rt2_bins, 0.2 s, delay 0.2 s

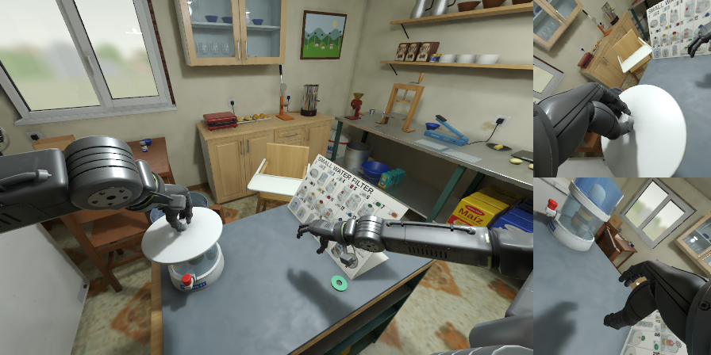R 453 -348 157, 28 12 -95, 87 38 31, 61, tips 12 2 104, 20 76 106, 5 76 105, -8 34 56, -18 33 50. L 480 -13 368, 0 1 -100, -86 51 1, 9, tips 13 -27 104, 20 -48 105, 4 -50 106, -8 -35 47, -18 -35 43. Base. Head -26 32. Camera 133 -41 668, 76 -37 -53, -44 -90 0

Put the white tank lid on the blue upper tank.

0 128 128 128 128 128 128 63 128 128 128 128 128 128 128 128 128 128 128 128 128 128 128 167 128 119 128 128 128 255 127 128 128 128 128 128 128 128 128 128 127 128 128 128 128 128 128 128 128 128
